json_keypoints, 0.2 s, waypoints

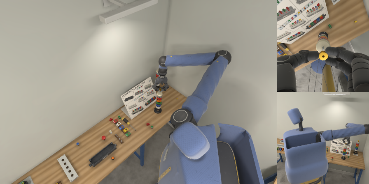R 244 -801 1143, 1 0 -100, -96 -29 -1, 15, tips 0 -21 159, 15 15 160, -15 17 160. Base. Camera 220 346 2386, 14 -65 -75, -98 -19 -1
{"arm": {"points": [243.4, -801.3, 1263.2, 261.0, -795.8, 1143.4, 227.7, -805.9, 1143.1], "thumb": [0.0, -21.1, 158.6], "index": [15.2, 15.3, 159.8], "middle": [-15.2, 17.3, 160.3]}, "base": [0.0, 0.0, 0.000]}

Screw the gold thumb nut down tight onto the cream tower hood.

{"arm": {"points": [243.1, -801.1, 1259.3, 259.4, -796.8, 1139.5, 229.3, -805.9, 1139.2], "thumb": [0.0, -19.6, 157.8], "index": [15.2, 14.2, 159.9], "middle": [-15.2, 15.3, 159.4]}}
